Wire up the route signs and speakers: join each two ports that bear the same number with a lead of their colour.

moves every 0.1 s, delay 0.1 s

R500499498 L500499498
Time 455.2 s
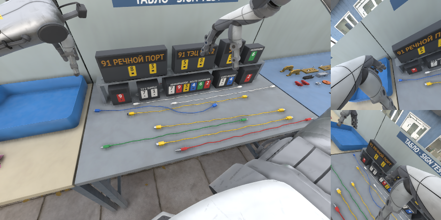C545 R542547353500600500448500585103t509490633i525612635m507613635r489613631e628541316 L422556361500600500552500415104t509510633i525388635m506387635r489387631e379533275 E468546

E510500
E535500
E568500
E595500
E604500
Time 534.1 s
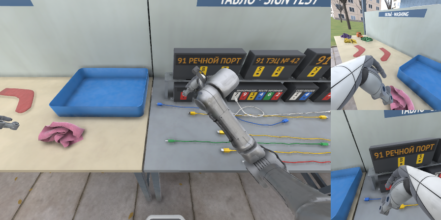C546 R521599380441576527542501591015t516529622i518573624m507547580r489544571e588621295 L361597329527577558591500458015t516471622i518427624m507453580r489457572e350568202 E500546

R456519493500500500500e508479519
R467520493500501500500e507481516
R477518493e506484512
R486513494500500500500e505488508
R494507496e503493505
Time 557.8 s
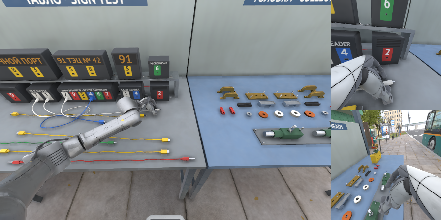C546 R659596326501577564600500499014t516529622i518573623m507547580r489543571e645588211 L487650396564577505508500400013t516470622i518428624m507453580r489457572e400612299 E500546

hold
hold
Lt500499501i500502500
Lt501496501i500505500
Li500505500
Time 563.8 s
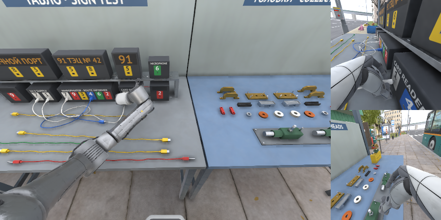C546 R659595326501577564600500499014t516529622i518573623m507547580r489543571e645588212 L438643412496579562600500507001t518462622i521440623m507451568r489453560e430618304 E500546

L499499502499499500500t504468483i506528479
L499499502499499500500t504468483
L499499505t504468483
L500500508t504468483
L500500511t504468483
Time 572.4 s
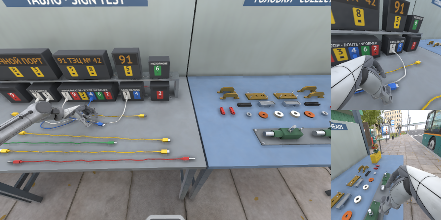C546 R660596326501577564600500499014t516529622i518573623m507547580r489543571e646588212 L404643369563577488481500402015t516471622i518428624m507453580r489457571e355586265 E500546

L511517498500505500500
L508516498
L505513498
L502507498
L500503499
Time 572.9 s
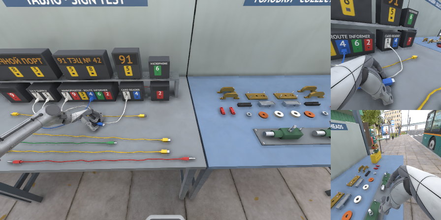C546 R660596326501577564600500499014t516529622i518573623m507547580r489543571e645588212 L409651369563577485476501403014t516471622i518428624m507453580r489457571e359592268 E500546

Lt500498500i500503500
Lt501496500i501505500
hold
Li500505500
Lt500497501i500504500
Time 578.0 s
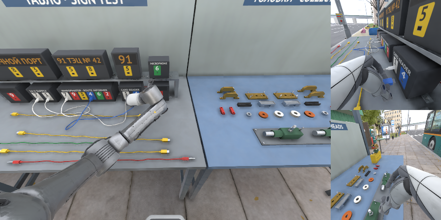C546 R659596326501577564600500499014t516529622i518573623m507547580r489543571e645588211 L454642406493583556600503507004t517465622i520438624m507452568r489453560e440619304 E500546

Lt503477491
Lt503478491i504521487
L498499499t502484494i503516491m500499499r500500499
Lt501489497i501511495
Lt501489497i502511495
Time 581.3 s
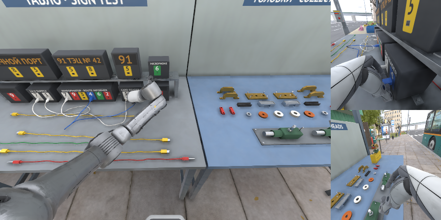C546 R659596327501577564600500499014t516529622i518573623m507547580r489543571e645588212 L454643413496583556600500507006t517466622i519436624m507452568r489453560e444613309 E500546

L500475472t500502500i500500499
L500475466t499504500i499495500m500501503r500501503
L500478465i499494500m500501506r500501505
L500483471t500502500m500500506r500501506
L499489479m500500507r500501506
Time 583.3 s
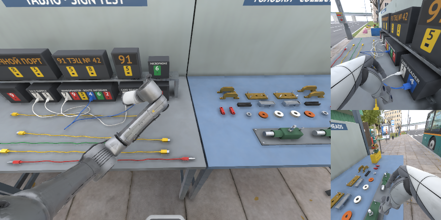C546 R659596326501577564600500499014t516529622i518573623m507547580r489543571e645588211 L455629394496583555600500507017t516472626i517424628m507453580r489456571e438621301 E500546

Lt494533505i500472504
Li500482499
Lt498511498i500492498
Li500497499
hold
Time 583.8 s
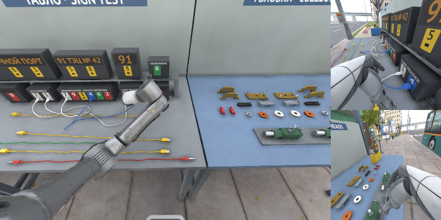C546 R659596326501577564600500499014t516529622i518573623m507547580r489543571e645588211 L455629394496583555600500507071t509508633i516390635m507453580r489456571e438621301 E500546

L499500499500502500500t501496501i500502501
L499501497500506500500t501492501i500506501
L498502496501512499500t502489500i500509500e481506492
L497503495501519499500t502489500i500510500e470509486
L497504494501525499500t502490500i500509500e464511481
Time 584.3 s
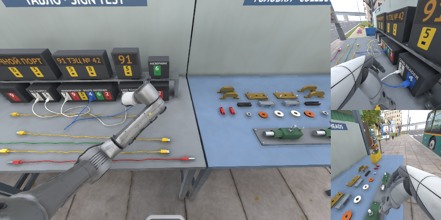C546 R659596326500577564600500499014t516529622i518573623m507547580r489543571e645588211 L455629393503583556600500494057t510500634i516399636m507453580r489456571e434623299 E500546

L497505493502529498500t502491500i500509500e459510477
L497506492502530498500t502490500i500510500e455507475
L497506492502531498500t502489500i500509499e454503476
L497506493502532498500t502489500i500510499e455498477
L497506494502532497500t502491500i500510500e455493480
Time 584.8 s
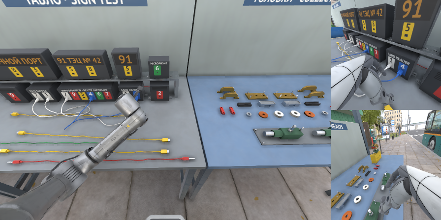C546 R659595326500577564600500499014t516529622i518573623m507547580r489543571e645588211 L455633390533581548583499444035t513484634i516413635m507453580r489456571e412627288 E500546

L498505494502531497500t501492500i500511500e456488483
L498505495502531498500t501493500i500509500
L497506495502532498500t501494500i500504500
L498506495501532497500t500498500i500503500
L498505496501530497500t500501500i500499500
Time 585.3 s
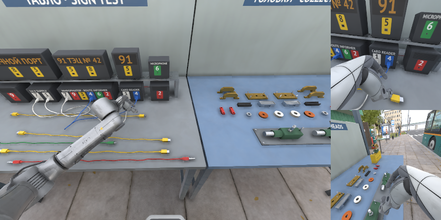C546 R659596326500577564600500499014t516529622i518573623m507547580r489543571e645588211 L456637386557579523539499408017t515473634i516426635m507453580r489456571e390620280 E500546

L498504497502528498500t500492498i501510498r500500499
L498503497502523498500t500501500i499500500r500501500
L497501498501517498500t500497500i500503500r500501500
L498500499500511499500t501483495i502515495m500500498r500500498
Lt500500501i500498501m499500501r500499500
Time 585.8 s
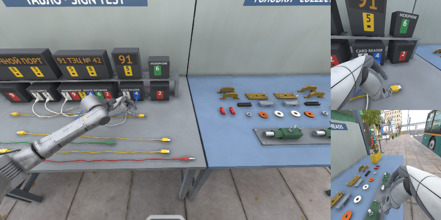C546 R660596326501577564600500499014t516529622i518573623m507547580r489543571e645588211 L456639384564577499499500400013t515470634i516430635m507453580r489457571e376605283 E500546

L499499499i499494501
hold
hold
L506507499
L512514499500499499500
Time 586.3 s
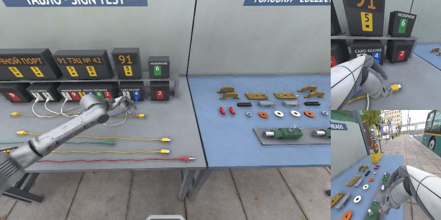C546 R660596326501577564600500499014t516529622i518573623m507547580r489543571e645588211 L456639384564577498496500400014t515471635i516428635m506453581r489456571e375603284 E500546

L514518499e512513502
L511517500
L508515500
L505513499500499500500
L502508499
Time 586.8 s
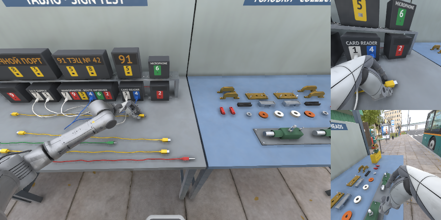C546 R660595326501577564600500499014t516529622i518573623m507547580r489543571e645588211 L462648384564576498497500400014t515471635i516428635m506453581r489456571e380608285 E500546

Lt501497500i500501500
Lt501494500i500504500
Lt501495500
Lt501495500i500504500
Lt501494500i500504500
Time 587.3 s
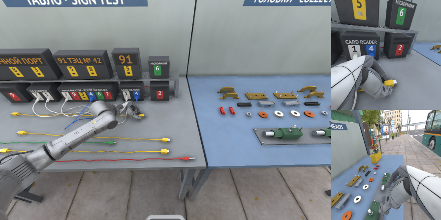C546 R660596327501577564600500499014t516529622i518573623m507547580r489543571e645588212 L463648384565576498498500400009t516468635i517431635m506453580r489456571e381609285 E500546

Li500504500
Lt501494499i500504500
Lt501493499i500505500
Lt501491498i501505499m500500499
Lt502479493i503517493m500500497r500500497
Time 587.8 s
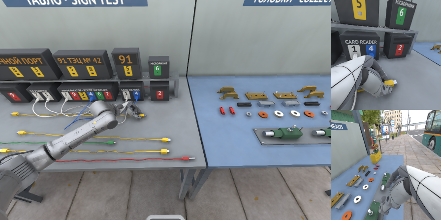C546 R660596327501577564600500499014t516529622i518573623m507547580r489543571e645588212 L463648384565576498498500400005t516465635i517435636m506453580r489456571e381609285 E500546

Lt504467486i506528486
Lt504463484i506532484m500500496r500500497
L499504499t504464484i506531485r500500497
Lt504464484m500500497r500500497
Lt504465484m500500497r500500497
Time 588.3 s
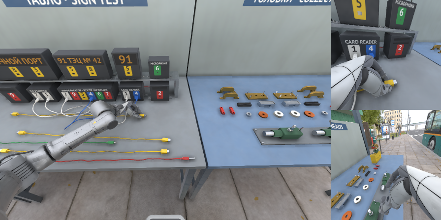C546 R660595327501577564600500499014t516529622i518573623m507547580r489543571e645588212 L463648384565576498498500400002t516463634i517436635m506453576r489456567e381609285 E500546

Lt504465484m500500497r500499497
Lt504465484m500500497r500499497
L499502500t504465484i506532484m500500497r500499497
L499494500t504465484m500500497r500499497
L498484500t504465484m500500497
L497471499501499500500t504469486i506529486m500500497r500499498
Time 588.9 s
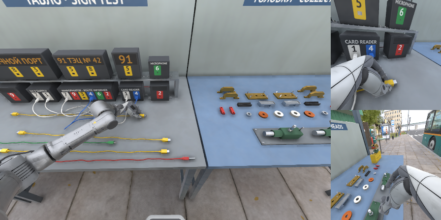C546 R660596327501577564600500499014t516529622i518573623m507547580r489543571e645588212 L463648384565576498498499400002t516463634i517436635m507452571r489455562e381609285 E500546

L493465498501497500500t503476491i504522491m500499497r500499499
L483471499500492500500t502483495i503515495
L471483500500486500500t502483495
L458492500500479499500t502480493i502519493
L449496501500474499500t503476491i503523491
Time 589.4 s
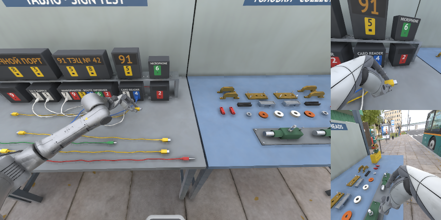C546 R660595326500577564600500499014t516529622i518573623m507547580r489543571e645588211 L456634384564577506510500400003t516463635i518435636m507451567r489453560e377607282 E500546

L445498501500472500500t503473489i503526489
L444499501499471500500t504470488i504529487e503515479
L444499501500471500500t504467485i501531484e504513483
L444499502500471500500t505466485i501533483
L445500502500471500500t505466484i504532483
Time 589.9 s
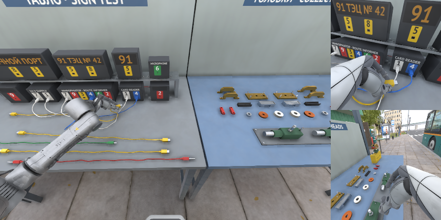C546 R660596326501577564600500499014t516529622i518573623m507547580r489543571e645588212 L428633387554576536556499417002t516462635i519436636m507451567r489453560e377615269 E500546

L445499502500471500500t505466484
L445499502499470500500t505466484i506532484e511508503
L446498503499470501500t505466484e510504509
L446498504499470501500t505466485e511503513
L446499504500471500500t505466484e512502516
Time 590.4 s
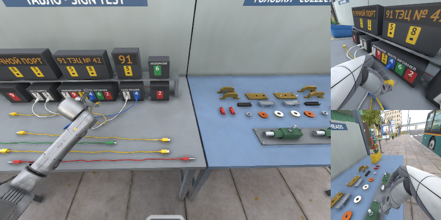C546 R660596326501577564600500499014t516529622i518573623m507547580r489543571e645588212 L398632390529576558590498457002t516462634i517436635m507451567r489453560e381620268 E500546

L451500505500473500500t505466484e511500519
L457501506499476501500t505466484e511497522
L469505510499483501500t505466484e511496522
L481509515500490501500t505466484e510495520
L491513519500495501500t505466485
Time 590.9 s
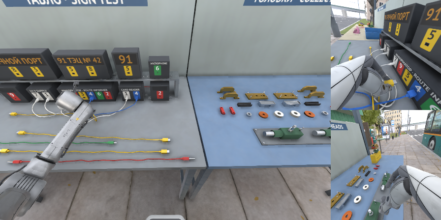C546 R660595326501577564600500499014t516529622i518573623m507547580r489543571e645588211 L373632393502577564600498499002t516462634i517436635m507451567r489453560e387620277 E500546

L496514521t505466485
L499514520500499500500t505466485
L499511516t505466485
L500506509t505466485
Lt505466484
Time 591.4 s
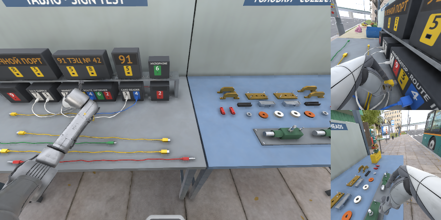C546 R660596326501577564600500499014t516529622i518573623m507547580r489543571e645588211 L371639404499577564600498504002t516462635i517436635m507451567r489453560e392618286 E500546

Lt504473489i505525489
Lt503481493i503518493
L499499499t503484495i503516494
hold
L499499500501500500500
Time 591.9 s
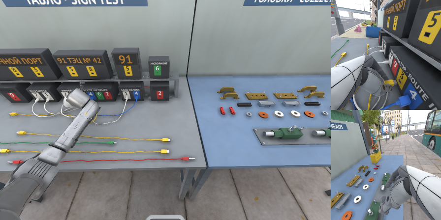C546 R660596326501577564600500499014t516529622i518573623m507547580r489543571e645588211 L371640405499577564600499504003t516463635i517435635m507451567r489453560e392618286 E500546

L499499501502501500500
L499500501502501501500
L499500501502501501500
L500500502502501500500
L499499502502501500500
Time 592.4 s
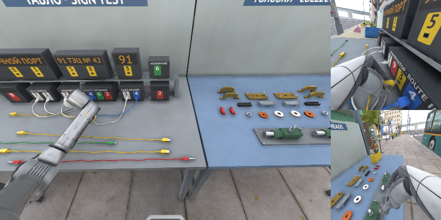C546 R660596326501577564600500499014t516529622i518573623m507547580r489543571e645588211 L371640405499575566600499503003t516463635i517436635m507451567r489453560e392618286 E500546

hold
hold
hold
L500499501499499499500
L501499502498498498500
L501499505498498498500
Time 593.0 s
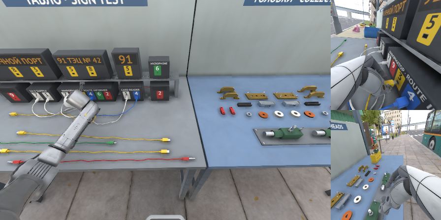C546 R660596326501577564600500499014t516529622i518573623m507547580r489543571e645588211 L371640407499574567600499502003t516463635i517436635m507451567r489453560e393618286 E500546

L499499505
L499499503
L499499503t503479493i503519493
Lt504476491i504522491
Lt504473490i504526489
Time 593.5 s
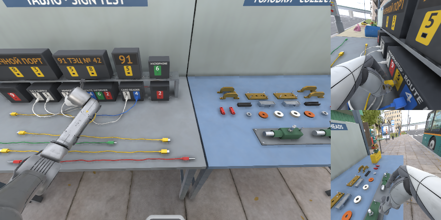C546 R660596326501577564600500499014t516529622i518573623m507547580r489543571e645588212 L371640408499576565600497504003t516463635i517436635m507451567r489453560e394617290 E500546

Lt504470488i504529487
Lt505468486i503532484
Lt505467485i504534482
Lt505467485i506533483
Lt505467485
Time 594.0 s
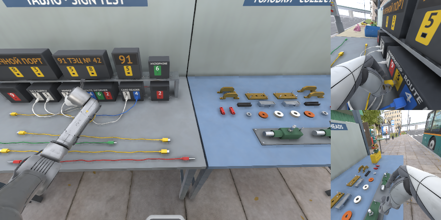C546 R660596327501577564600500499014t516529622i518573623m507547580r489543571e645588212 L371640408499576565600497504002t516462634i517436635m507451567r489453560e394616290 E500546

L500500501t505467485
L500499495t505467485
L500499491t505467485
Lt505472488i505529486
L499499496t504480493i503522491
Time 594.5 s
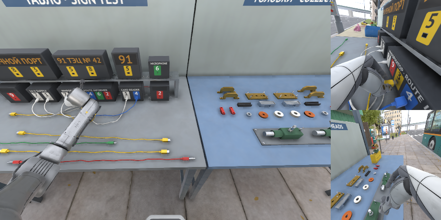C546 R660596326501577564600500499014t516529622i518573623m507547580r489543571e645588211 L371640406499576565600497504002t516462634i518436635m507451567r489453560e393617287 E500546

Lt503485495i502517494
hold
L499500500501500501500t503484495
L499500501502499502500
L500501502502498503500e501499503
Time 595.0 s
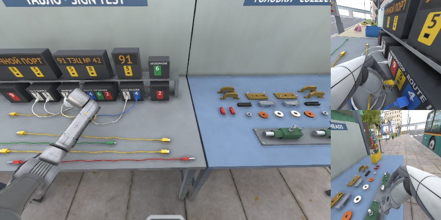C546 R660596326501577564600500499014t516529622i518573623m507547580r489543571e645588211 L371640406499575566600498504003t516463635i517435635m507451567r489453560e393618287 E500546

L500500503
L499500504
L499499505
L499499504
Lt503483495
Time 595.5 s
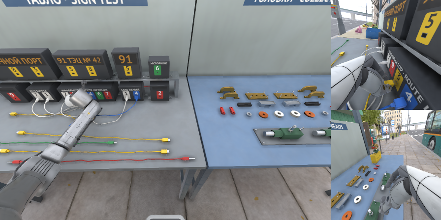C546 R660595326501577564600500499014t516529622i518573623m507547580r489543571e645588211 L371640408496574567600501506003t516463635i517436635m507451567r489453560e394617289 E500546

L499500501t504479493i504520492
Lt504476491i504524490
Lt504472489i505527488
Lt505469487i506530486
Lt506460480i508538478m500500501
